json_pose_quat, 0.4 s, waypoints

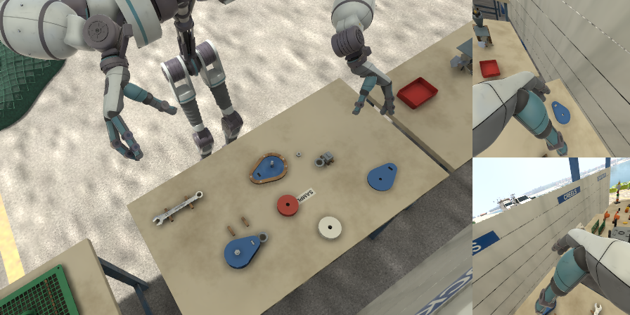R 581 -351 564, 68 35 -65, 46 -89 1, 119, tips 21 -14 152, 30 130 154, 6 130 155. L 714 339 242, 59 -48 -65, -34 -88 34, 114, tips 21 14 152, 28 -129 153, 6 -112 153. Base. Camera 1106 -381 1227, -45 20 -87, 54 84 -9
{"right": {"position": [0.581, -0.351, 0.564], "rotation": [0.094, -0.880, -0.218, -0.410], "gripper": 0.119, "thumb": [0.021, -0.014, 0.152], "index": [0.030, 0.130, 0.154], "middle": [0.006, 0.130, 0.155]}, "left": {"position": [0.714, 0.339, 0.242], "rotation": [0.226, 0.904, -0.100, 0.350], "gripper": 0.114, "thumb": [0.021, 0.014, 0.152], "index": [0.028, -0.129, 0.153], "middle": [0.006, -0.112, 0.153]}, "base": [0.000, 0.000, 0.000]}

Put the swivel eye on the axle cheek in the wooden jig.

{"right": {"position": [0.580, -0.351, 0.565]}, "left": {"position": [0.714, 0.339, 0.243], "gripper": 0.085, "index": [0.022, -0.130, 0.153], "middle": [0.008, -0.055, 0.097]}}
